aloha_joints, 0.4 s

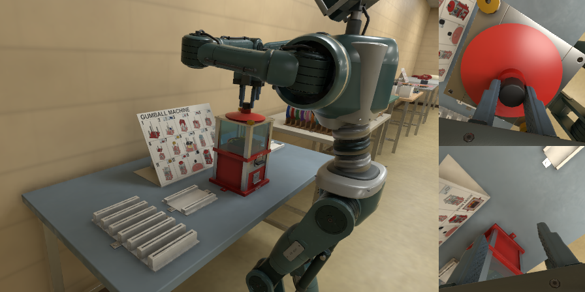R joints 113 43 -115 94 -73 80 76, 492 -225 1038, 0 1 -100, -50 -87 -1, 66. L joints 96 16 -86 107 97 -94 -162, 363 -3 1051, 0 1 -100, -96 -28 0, 31. Torso joints 431. Base. Camera -232 909 1255, 58 -74 -33, -77 -63 6
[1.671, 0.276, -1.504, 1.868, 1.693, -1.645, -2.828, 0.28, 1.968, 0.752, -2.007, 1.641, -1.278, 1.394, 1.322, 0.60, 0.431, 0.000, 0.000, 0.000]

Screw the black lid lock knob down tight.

[1.669, 0.275, -1.503, 1.864, 1.691, -1.648, -2.852, 0.37, 1.967, 0.752, -2.007, 1.640, -1.278, 1.394, 1.322, 0.60, 0.431, 0.000, 0.000, 0.000]
